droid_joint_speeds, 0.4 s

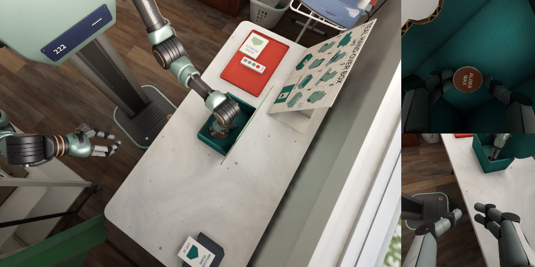R joints -6 38 138 68 -92 42, 366 -172 214, 17 56 -81, 98 -9 15, 22, tips 0 -21 146, 12 19 146, -12 19 146. L joints 33 -7 61 -6 -94 -118, 587 174 21, 0 0 -100, 53 85 0, 55, tips 0 37 145, 12 -35 146, -12 -35 146. Torso joints 702. Base. Camera 716 -44 853, -22 17 -96, 70 71 -4

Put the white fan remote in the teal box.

[0.00, 0.00, 0.00, 0.00, 0.00, 0.00, 0.82, 0.000, 0.000, 0.000, 0.000, 0.000, 0.000, 0.000, 0.000, 0.000, 0.00, -0.02, 0.22, -0.02, -0.22, -0.02, 0.54, 0.000, 0.000, 0.000, 0.000, 0.000, 0.000, 0.000, -0.003, 0.000, 0.000, 0.000, 0.000, 0.000]
